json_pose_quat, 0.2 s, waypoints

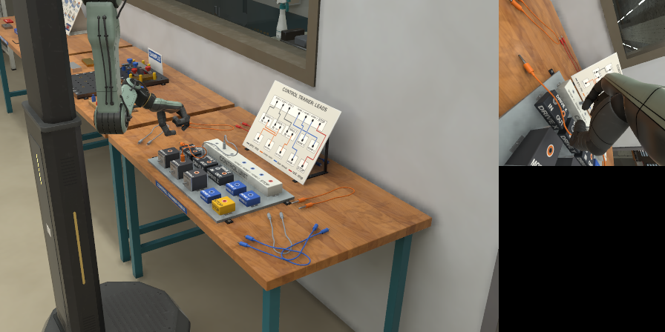R 404 188 127, 21 -47 -86, 98 13 16, 13, tips 23 33 128, 23 79 131, 8 52 89, -13 48 80. Base. Camera -532 -1848 1078, 47 76 -44, 85 -52 1
{"arm": {"position": [0.404, 0.188, 0.127], "rotation": [0.243, 0.650, 0.712, -0.108], "gripper": 0.013, "thumb": [0.023, 0.033, 0.128], "index": [0.023, 0.079, 0.131], "middle": [0.008, 0.052, 0.089], "ring": [-0.013, 0.048, 0.080]}, "base": [0.000, 0.000, 0.000]}

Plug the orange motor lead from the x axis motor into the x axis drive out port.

{"arm": {"position": [0.415, 0.206, 0.119], "rotation": [0.192, 0.678, 0.706, -0.061], "gripper": 0.014}}
